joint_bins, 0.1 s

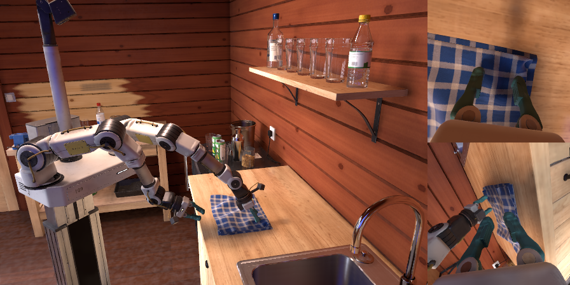R joints -30 70 19 96 12 -47 66, 460 206 998, 70 52 -49, -39 -30 -87, 16. L joints 1 84 -32 59 46 20 0, 615 397 946, 37 30 -88, 63 -78 0, 44. Torso joints 861. Camera 1156 -663 1678, -55 77 -32, 82 57 -3

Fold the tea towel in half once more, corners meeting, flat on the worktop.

128 128 128 128 128 128 128 57 129 130 128 126 128 128 129 154 128
